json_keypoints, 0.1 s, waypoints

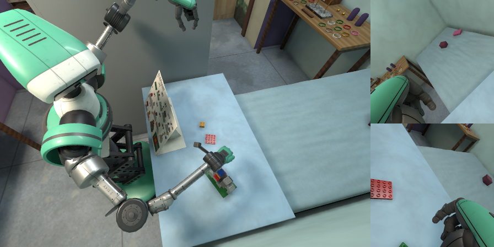R 607 -283 852, 0 0 -100, 86 50 0, 49, tips 15 3 124, 15 90 125, 7 44 71, -10 41 61, -22 39 56. L 560 146 1302, 12 0 -99, -97 21 -11, 14, tips 15 -27 124, 15 -67 125, 7 -43 74, -10 -40 66, -21 -39 60. Base. Camera 379 -549 1697, 11 52 -85, 97 -25 -3
{"right": {"points": [606.4, -282.9, 972.2, 576.8, -300.3, 852.1, 636.4, -265.6, 852.2], "thumb": [14.9, 2.8, 124.5], "index": [14.7, 89.7, 125.4], "middle": [6.6, 43.7, 70.9], "ring": [-9.7, 41.0, 60.7], "little": [-21.6, 39.1, 56.0]}, "left": {"points": [545.7, 146.1, 1421.1, 543.3, 149.2, 1300.0, 576.1, 142.1, 1303.9], "thumb": [15.0, -26.6, 124.3], "index": [15.1, -67.1, 125.1], "middle": [6.5, -43.5, 73.7], "ring": [-9.7, -40.3, 66.1], "little": [-21.0, -38.9, 59.6]}, "base": [0.0, 0.0, 0.000]}

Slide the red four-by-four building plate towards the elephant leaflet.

{"right": {"points": [621.2, -170.0, 933.8, 600.1, -198.3, 813.5, 643.8, -140.3, 814.1], "thumb": [15.0, 0.2, 124.3], "index": [14.6, 93.0, 125.3], "middle": [6.6, 43.6, 73.7], "ring": [-9.7, 38.9, 63.3], "little": [-21.2, 39.5, 58.3]}, "left": {"points": [545.8, 146.1, 1419.6, 544.3, 149.5, 1298.5, 576.1, 142.5, 1302.4], "thumb": [15.1, -26.5, 124.3], "index": [15.0, -67.3, 125.1], "middle": [6.5, -43.6, 73.9], "ring": [-9.8, -40.6, 65.4], "little": [-21.2, -39.3, 59.2]}, "base": [-0.1, 0.3, -0.001]}
